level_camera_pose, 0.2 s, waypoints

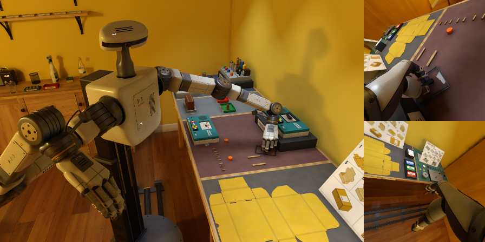R -218 469 474, 0 100 0, 90 0 -44, 96, tips 15 -12 123, 21 106 124, 4 106 125, -13 107 122, -28 104 102. L 424 871 1229, 0 100 0, 36 0 93, 9, tips 15 -34 124, 24 -58 125, 6 -57 125, -10 -40 65, -21 -39 59. Base. Camera 891, -2 48 88, 100 5 0
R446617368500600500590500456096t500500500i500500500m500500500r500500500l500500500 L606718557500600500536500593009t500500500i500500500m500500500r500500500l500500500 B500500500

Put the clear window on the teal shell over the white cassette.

L606718557500600500536500593000t501487496i499505498m499506497r500500497l501500498 B500499500
